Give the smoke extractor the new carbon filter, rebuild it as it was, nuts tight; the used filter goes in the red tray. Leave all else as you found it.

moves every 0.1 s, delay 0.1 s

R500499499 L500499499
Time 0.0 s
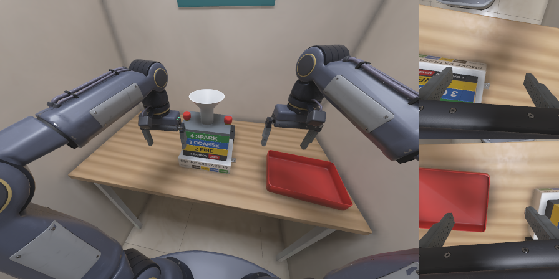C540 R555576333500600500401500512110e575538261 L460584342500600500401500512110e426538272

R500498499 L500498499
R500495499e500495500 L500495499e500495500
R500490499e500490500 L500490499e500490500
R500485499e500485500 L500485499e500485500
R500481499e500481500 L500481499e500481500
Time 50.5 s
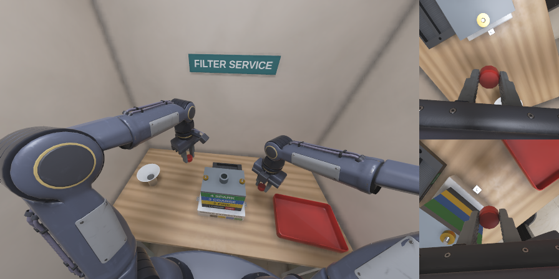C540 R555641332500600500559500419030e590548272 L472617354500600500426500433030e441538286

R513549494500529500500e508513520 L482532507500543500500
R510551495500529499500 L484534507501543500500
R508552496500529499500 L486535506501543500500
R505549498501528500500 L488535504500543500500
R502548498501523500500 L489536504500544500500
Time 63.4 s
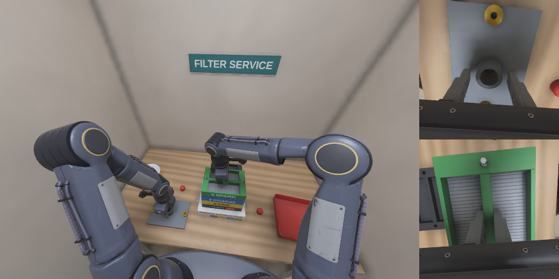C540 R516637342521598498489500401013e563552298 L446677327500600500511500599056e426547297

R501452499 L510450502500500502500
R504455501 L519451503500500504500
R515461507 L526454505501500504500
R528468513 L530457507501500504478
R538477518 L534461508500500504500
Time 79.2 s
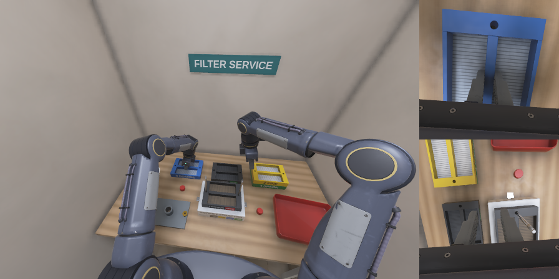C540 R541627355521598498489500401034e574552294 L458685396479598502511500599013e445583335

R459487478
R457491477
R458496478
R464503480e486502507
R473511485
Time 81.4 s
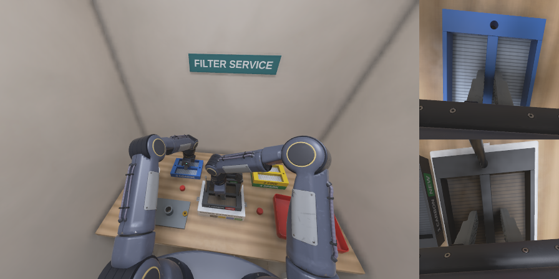C540 R516669342521598497489500401034e558565312 L458684396479598502511500599013e446582334

R500500499
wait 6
R501499499 L501498499
hold
hold
hold
R501488499
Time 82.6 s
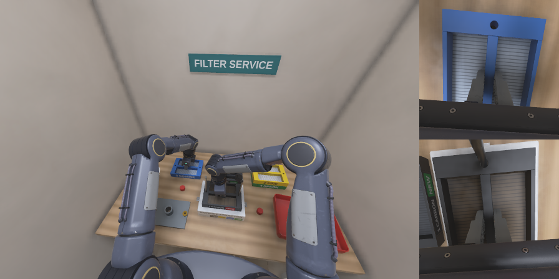C540 R516669342521598497489500401014e558565312 L458684396479598502511500599013e446582334

R501474499
R500459499
R500448499
R500445499
R500446499
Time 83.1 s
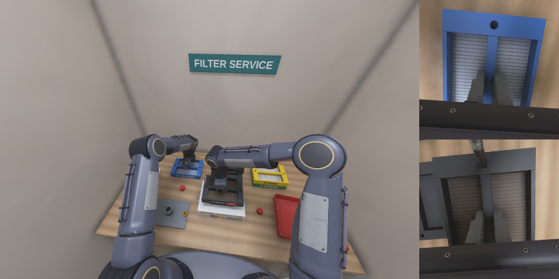C540 R516651341521598497489500401014e562556303 L458684396479598502511500599013e446582334

R500446499
R500446499
R500450499e504491488
R503455499
R516465496
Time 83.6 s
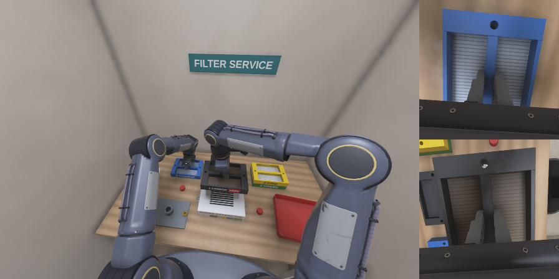C540 R516623341521598497489499401014e564550294 L458684396479598502511500599013e446582334

R530477491
R543487488501501500500
R549495487500502500500
R551501486500502500500
R550506487500502500500
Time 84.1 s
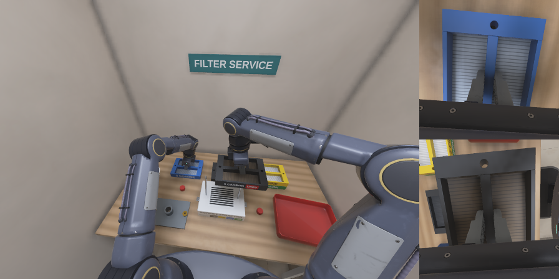C540 R536615337520598497487500401014e576544278 L458684396479598502511500599013e446583335

R550509486
R550512486500501499500
R549514486500502499500
R546515487500502500500
R547518488500502500500 L500499499
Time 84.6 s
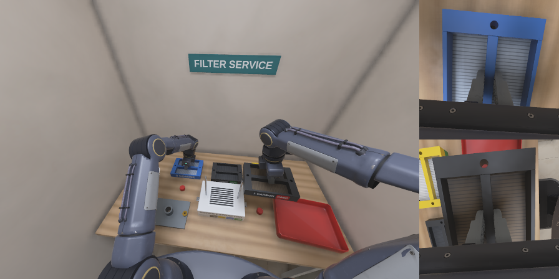C540 R563622330521598497484500401014e583541263 L458684396479598502511500599013e445583335

R546519488
R545521487500501500500
R545523487500502500500
R543524488
R542526489500502499500
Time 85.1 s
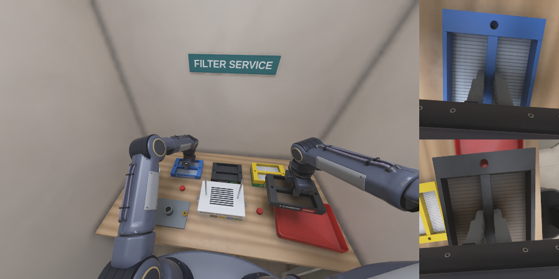C540 R588635324520598496482499402014e585541257 L458684396479598502511500599013e445583335

R540529488
R537531489500501500500
R534535490500502500500
R530538491
R522537493e520516518
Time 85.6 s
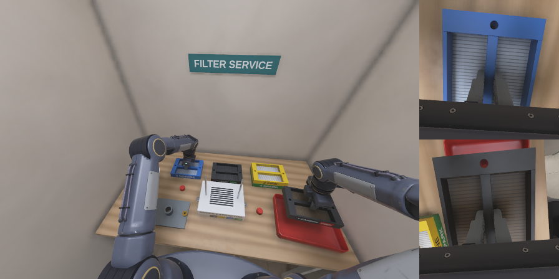C540 R609654319520598495479499402014e592546263 L458684396479598502511500599013e445583335

R514534496e518517517
R507525498
R501514499
R499505499
R498500499500501500500
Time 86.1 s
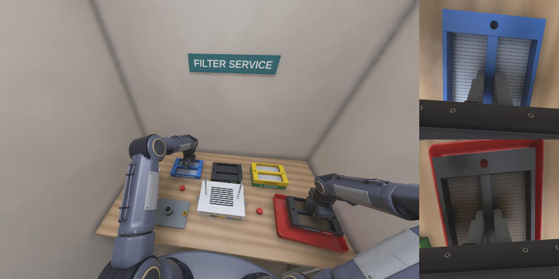C540 R615668317520598495479499402014e598551269 L458684396479598502511500599013e445582335

hold
hold
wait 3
R499498500
hold
hold
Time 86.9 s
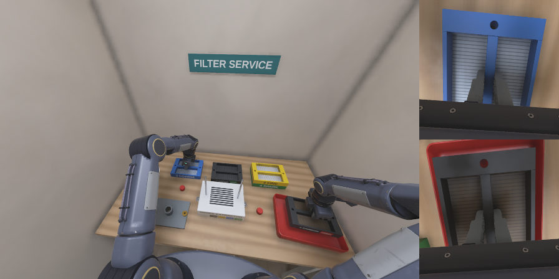C540 R615668317520598495478499402014e598552269 L458684396479598502511500599013e445582335

hold
R499507499
R499517499
R499525499
R499527499
R499521499
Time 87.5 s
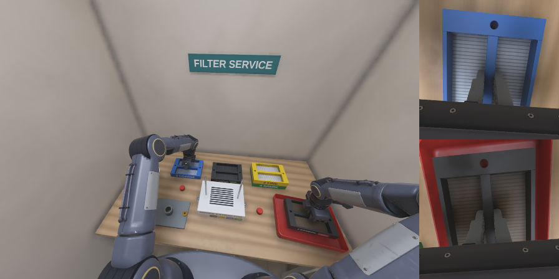C540 R615678317520598494478499402014e601557276 L458684396479598502511500599013e445582335

R499512499
R498506499
R499504499500500500520
R499502499500500500500
hold
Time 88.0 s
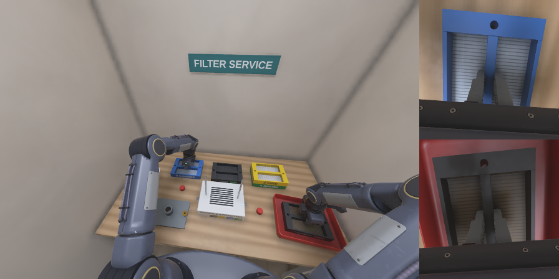C540 R615683318520598495478499402014e602559279 L458684396479598502511500599013e446583335

hold
hold
hold
hold
hold
R500488499
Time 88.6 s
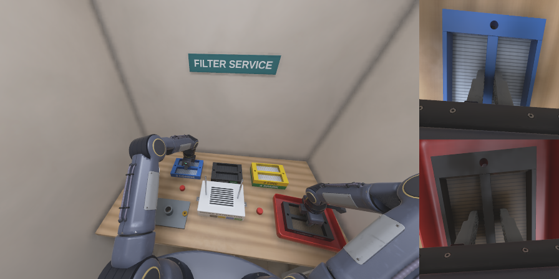C540 R615684317520598495478499402034e602560279 L458684396479598502511500599013e445583335

R500474499
R499460499
R497453501
R487454509500499500500
R475457520
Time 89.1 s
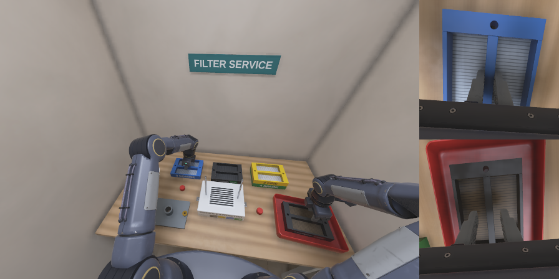C540 R613664319521598495479500402034e596550268 L458684396479598502511500599013e445583335

R466464526500499500500
R464471527500499500500
R462476529500498500500
R461480530
R459484532500498500500
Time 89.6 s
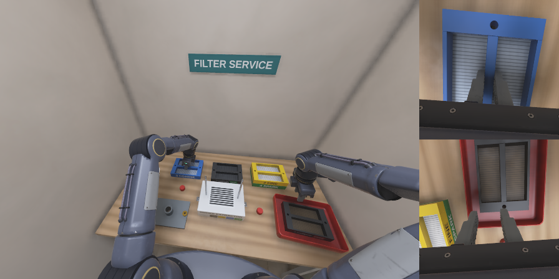C540 R593648335521598496481500402034e590548272 L458684396479598502511500599013e445583335

R459487531
R460490531500499501500
R459492532501498501500
R458495532501498500500e489514534
R457497533
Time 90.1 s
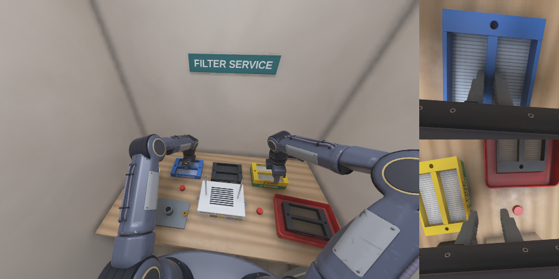C540 R570644352521598496484500401034e584553288 L458684396479598502511500599013e445582335

R459500532500499500500
R459502531500498500500
R458505532501498500500
R458508533501498500500
R461511531
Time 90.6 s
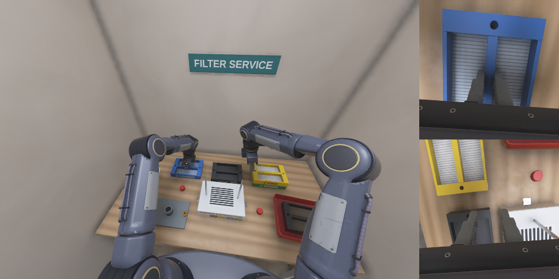C540 R547646370521598497487500401034e571563307 L458684396479598502511500599013e446582334

R461515530501498500500
R463522529
R466528526
R475532519500499501500
R483532513
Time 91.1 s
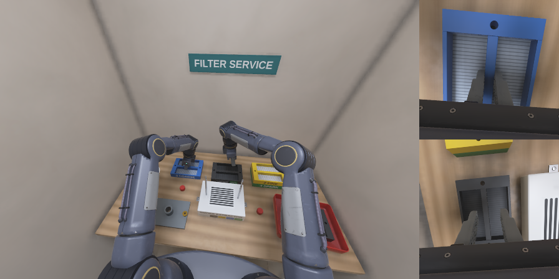C540 R529659385521598497489499401034e555579321 L458684396479598502511500599013e446582334

R493525506501499500500
R497517501
R500507499
hold
hold
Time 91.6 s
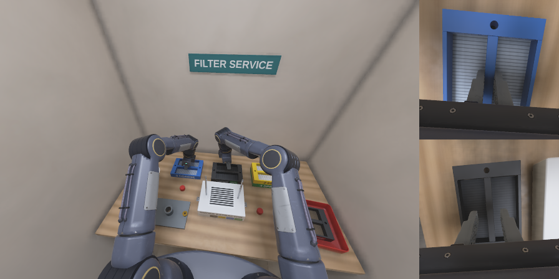C540 R526667387521598498490500401034e552584323 L458684396479598502511500599013e446582334

hold
hold
hold
R501499499
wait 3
R501508498
R501518498
R501527499
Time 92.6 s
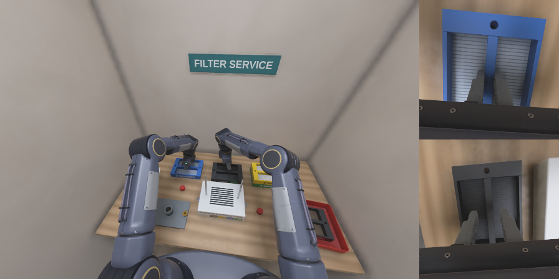C540 R527670386521598498490500401034e552586324 L458684396479598502511500599013e446582334

R501532499
R501527499
R500518498e501514505
R500511498
R500507499
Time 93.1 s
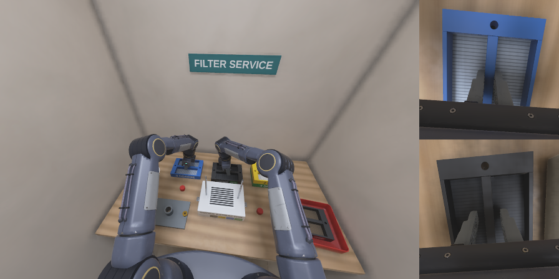C540 R527683386521598498490500401034e552593326 L458684396479598502511500599013e446582334

hold
hold
R501499499500501500473
hold
hold
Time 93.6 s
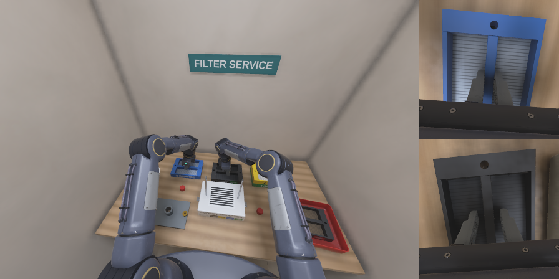C540 R527684386521598497489500401034e552594327 L458684396479598502511500599013e446582334

hold
hold
hold
hold
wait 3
R500488499
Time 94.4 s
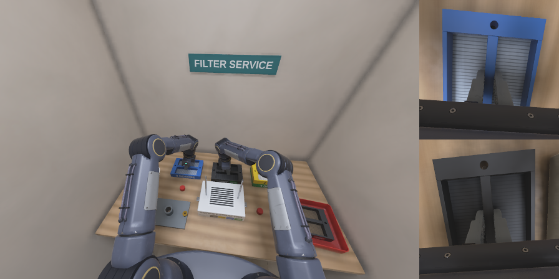C540 R527684386521598497489500401014e552594327 L458684396479598502511500599013e446582334

R500475499
R500460499
R500451498
R499446497
R499446496
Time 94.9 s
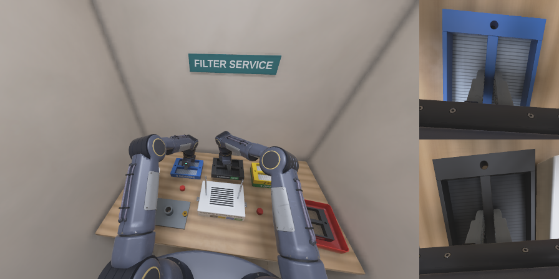C540 R527667386521598497489500401014e553583322 L458684396479598502511500599013e446582334

R499447494
R499448493
R498447491
R498448488
R496451485e502483488
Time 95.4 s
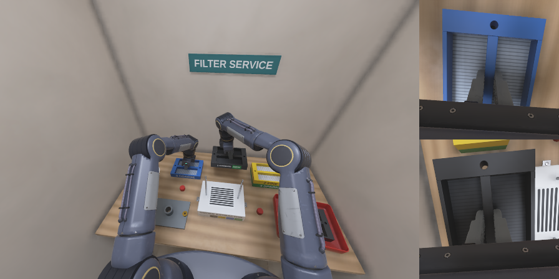C540 R526639383521598498489500401014e553570315 L458684396479598502511500599013e446582334

R496452482
R495455476
R493457469
R491468462
R489479456
